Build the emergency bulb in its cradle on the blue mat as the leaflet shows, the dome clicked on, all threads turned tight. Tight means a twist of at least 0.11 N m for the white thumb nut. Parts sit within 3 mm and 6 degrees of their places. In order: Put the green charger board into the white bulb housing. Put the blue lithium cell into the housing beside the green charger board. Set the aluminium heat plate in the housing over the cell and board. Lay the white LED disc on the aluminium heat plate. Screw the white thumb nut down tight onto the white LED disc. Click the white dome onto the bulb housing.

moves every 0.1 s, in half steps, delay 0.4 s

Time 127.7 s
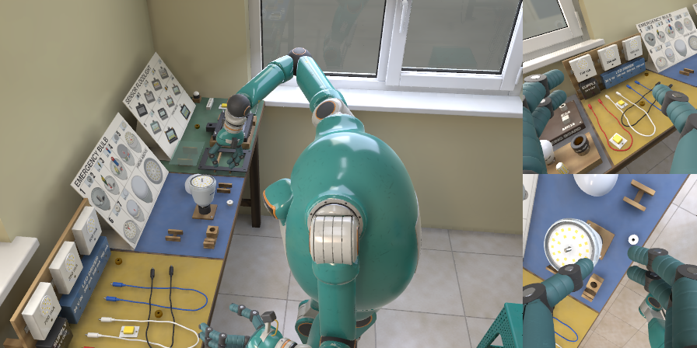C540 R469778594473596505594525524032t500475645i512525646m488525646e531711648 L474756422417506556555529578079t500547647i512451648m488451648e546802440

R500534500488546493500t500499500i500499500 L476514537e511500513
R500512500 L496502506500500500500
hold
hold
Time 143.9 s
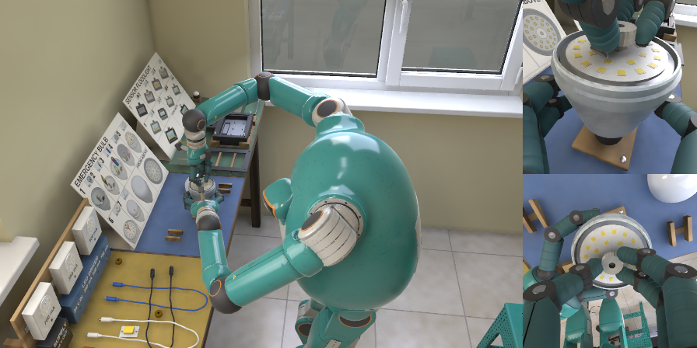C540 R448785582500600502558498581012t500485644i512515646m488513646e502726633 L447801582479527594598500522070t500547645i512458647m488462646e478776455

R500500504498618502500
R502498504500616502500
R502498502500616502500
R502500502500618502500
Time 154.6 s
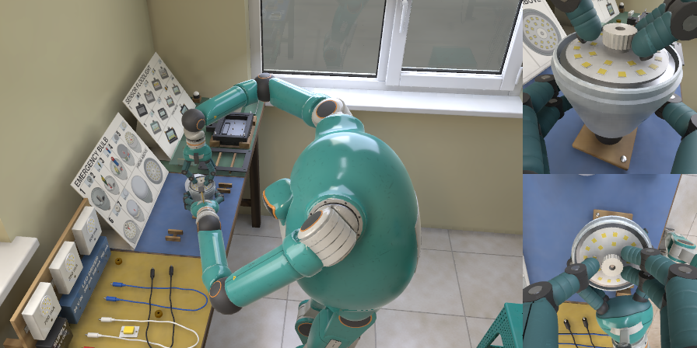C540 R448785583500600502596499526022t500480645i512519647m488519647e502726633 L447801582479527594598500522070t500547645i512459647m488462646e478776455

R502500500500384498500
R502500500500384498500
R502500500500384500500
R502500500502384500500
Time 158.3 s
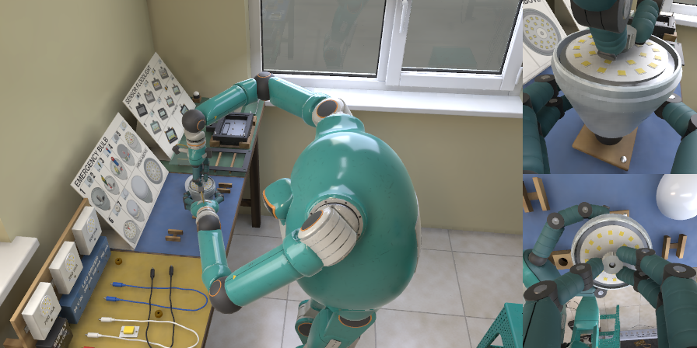C540 R448785582500600503535497594012t500485645i512515646m488513646e502726633 L447801582479527594598500522070t500547645i512459647m488462647e478776455

R500500504500612502500
R500500504500610502500
R500500504500610502500
R502500502498610502500
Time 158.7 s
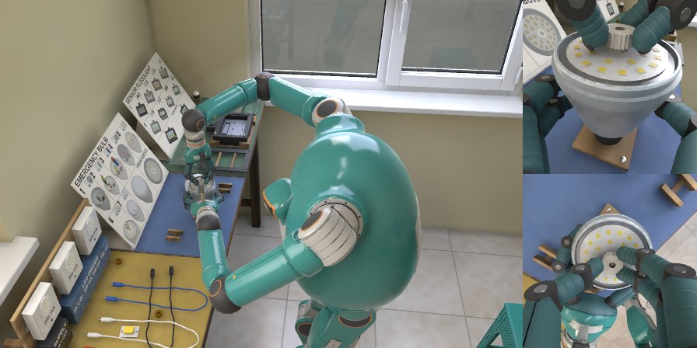C540 R448785583500600502593499537012t500486645i512515646m488513646e502726633 L447801582479528594598500522070t500547645i512459647m488462647e478776455

R502500502498612502500
R502500502500612500500
R502500500500612500500
R502500500500610502500
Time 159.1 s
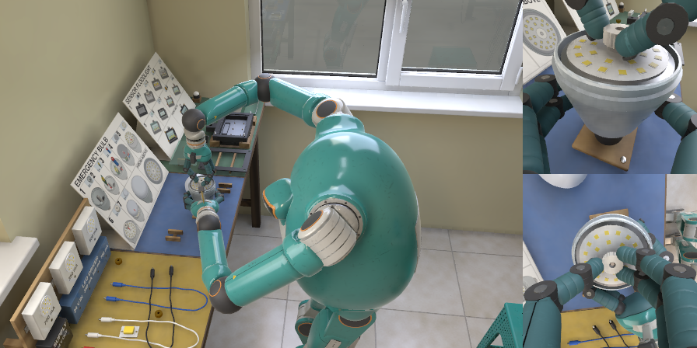C540 R448785583500600502590501457012t500486645i512515646m488514646e502727633 L447801582479528594598500522070t500547645i512459647m488462647e478776455

R504500500500610502500
R504502500498612502500
R502502500498604502500
R502500500500564500500
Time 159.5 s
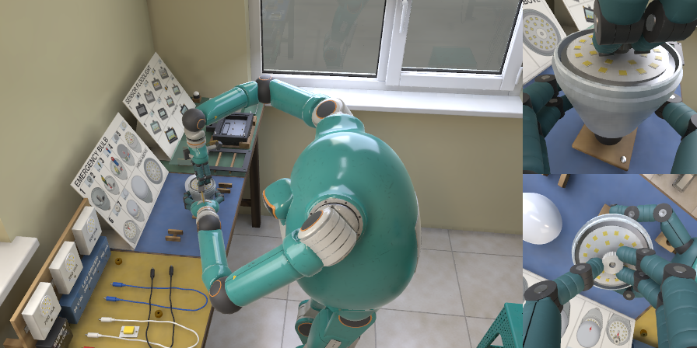C540 R448785583500600502528502404012t500486645i512515646m488514646e503729633 L447801582479528594598501522070t500548645i512459647m488462647e478776455

R500500500500524500500t500511496i500491497m500492497
Rt500509497i500493498m500494498
hold
Rt500507497i500494498m500495498
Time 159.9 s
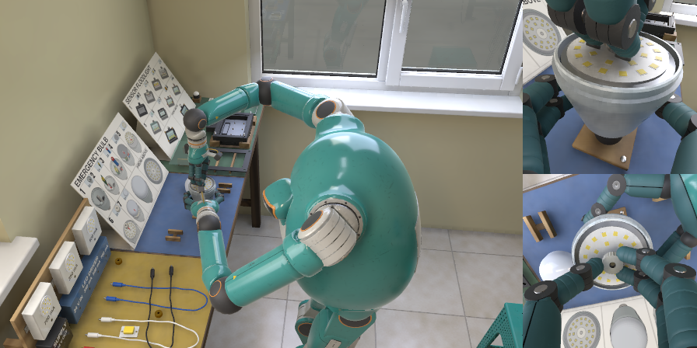C540 R449785583500600502454502411012t500486645i512515646m488514646e503731633 L447801582479527594598501522070t500548645i512459647m488462647e478776455

R500500500500496500500t500502499i500498499m500498499
R500500500500488500500t500499500i500501500m500501500
R500500500500466500500t500498500i500502500m500502500
R500502500502442500500t500497500i500503500m500503500
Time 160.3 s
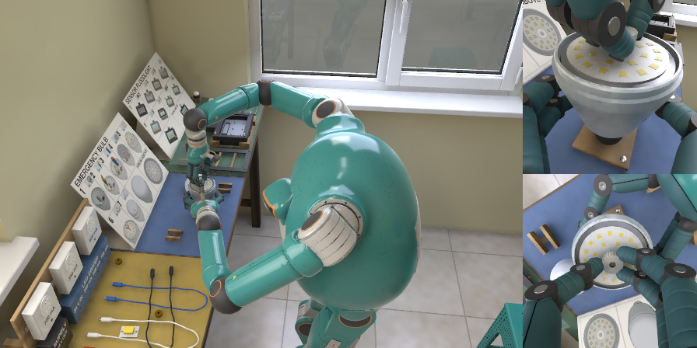C540 R449785583500600502450502413012t500485645i512515647m488514647e503731633 L447801582479527594598500522070t500548645i512459647m488462647e478776455

R498502500502416498500t500497500m500503500
R498500500500396498500
R498498500500388498500m500502500e498486502
R498500500502386498500m500501500
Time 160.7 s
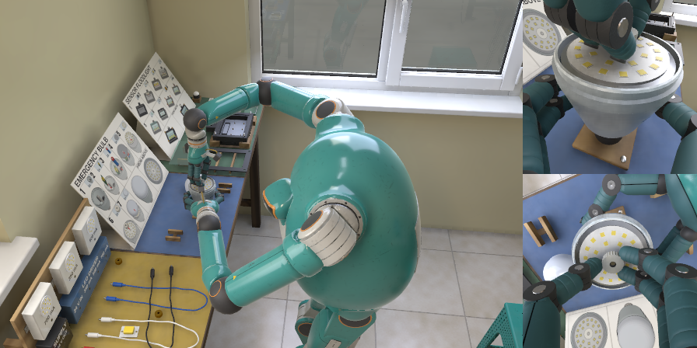C540 R449785583500600502473502404017t500483645i512518647m488516647e503730633 L447801582479527594598501522070t500548645i512459647m488462647e478776455

R498500498502384498500
R496498498500384500500
R498500498500384498500t500499500
R500500498500384498500
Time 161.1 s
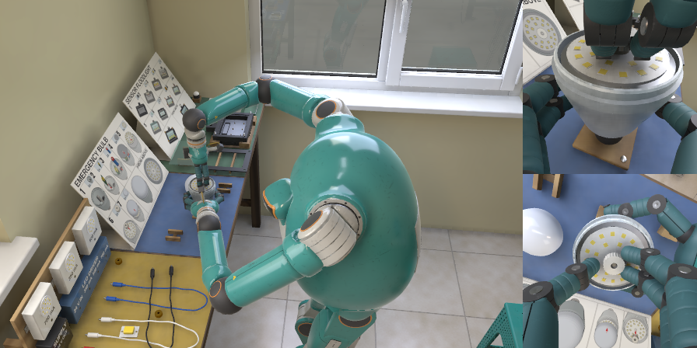C540 R448785584500600503551502414021t500481645i512519647m488519647e502728633 L447801582479527594598500522070t500548645i512459647m488462647e478776455

R500500498500384498500
R500500498502384500500
R500500496502384500500
R500500496500384498500
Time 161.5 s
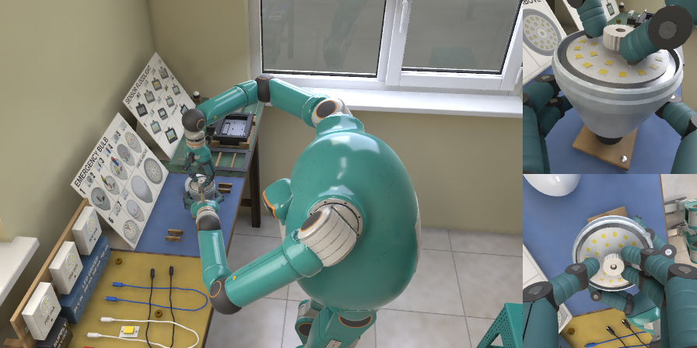C540 R448785583500600502599500483022t500480645i512519647m488519647e502727633 L447801582479527594598500522070t500548645i512459647m488462647e478776455

R502500498500384498500
R502500498500386498500
R502500500502386498500e500488500
R502500500502384498500
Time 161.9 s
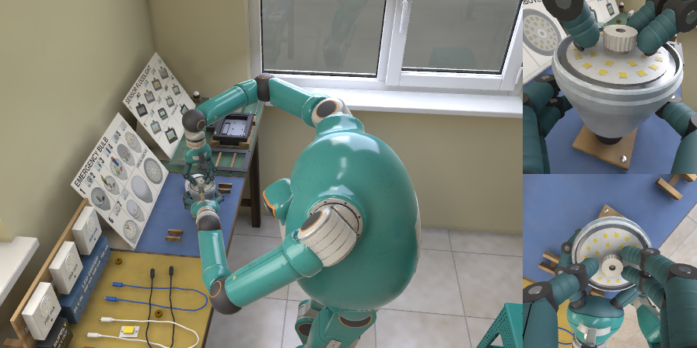C540 R448785582500600502577499564022t500480645i512519647m488519647e502726633 L447801582479527594598500522070t500548645i512459646m488462647e478776455

R502498500500384500500
R504502500500384498500
R504500502500384498500
R502500500500384498500
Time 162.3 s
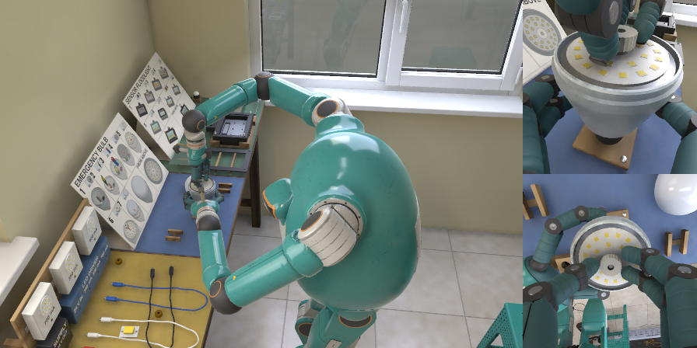C540 R448785582500600503501497600022t500480645i512519647m488519647e502724633 L447801582479527594598501522070t500548645i512459646m488462647e478776455

R502500502502384500500
R502500502502384500500
R500498502500384498500
R500500502500386498500
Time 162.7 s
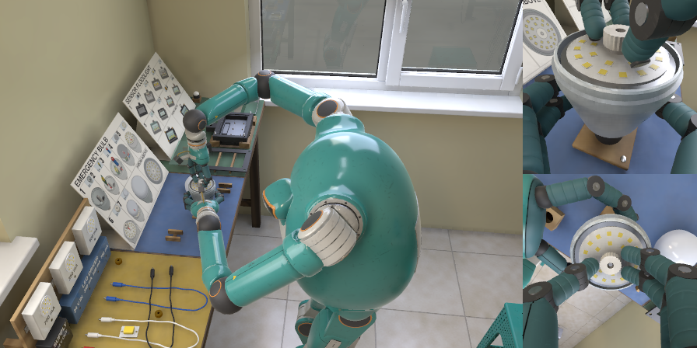C540 R449785583500600502424499565022t500480645i512519647m488519647e502724633 L447801582479527594598500522070t500548645i512459646m488462647e478776455

R500500502502386498500
R500500502502392498500
R498500502500432498500
R500500502500476500500
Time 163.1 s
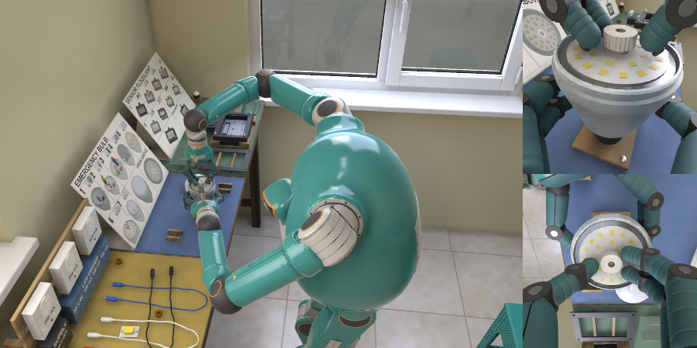C540 R449785583500600502401500485022t500480645i512519647m488519647e503723634 L447801582479527594598500522070t500548645i512459646m488462647e478776455

R500500500500496500500
hold
hold
R500500500500502500500t500504500i500495500m500495500
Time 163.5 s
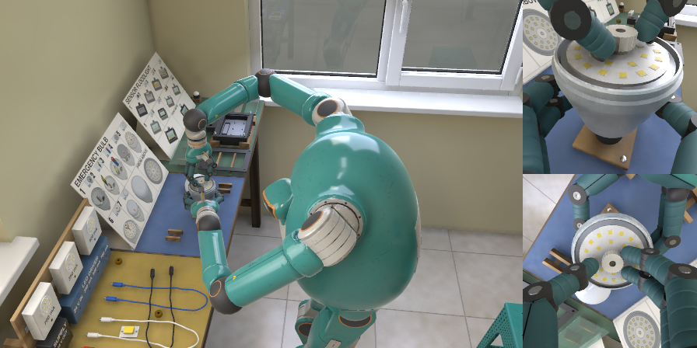C540 R449785583500600502421501438022t500480645i512519647m488519647e503723634 L447801582479527594598500522070t500548645i512459646m488462647e478776455

R500500500500504500500t500505500i500494500m500494500
R500500500500510500500t500505500i500494500m500494500e500492500
R502500498500522500500i500500499m500494500
R502500498500558502500t500501500i500497499m500499500
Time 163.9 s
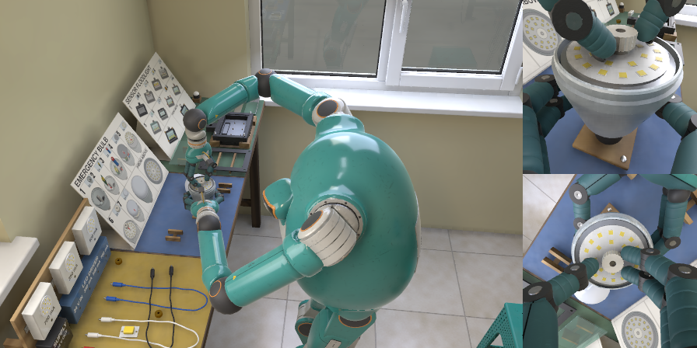C540 R449785583500600502421501438021t500481645i512519647m488518647e503723634 L447801582479527594598500522070t500548645i512459646m488462647e478776455

R502502498500592502500t500506498i500493498m500496498
R500500498498608502500t500510496i500489497m500493497
R500500498498610500500t500511496m500493497
R500500498498610500500t500511495m500493497
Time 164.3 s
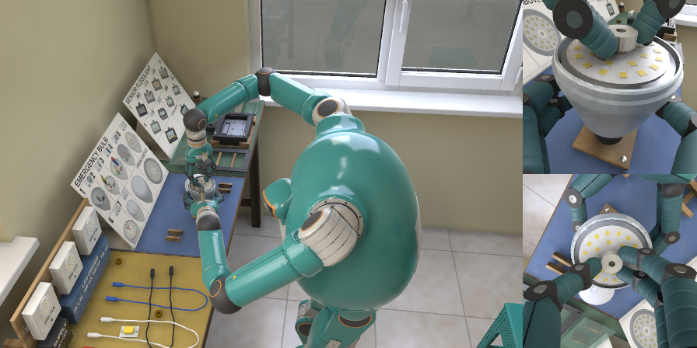C540 R449785583500600502410501457014t500484646i512517647m488513647e503722634 L447801582479527594598500522070t500548645i512459646m488462647e478776455

R498500498500610502500t500510496m500494498
R498500498500612502500t500511495
R498500498500612502500t500510496
R496498498500612502500t500511495i500490496m500493497
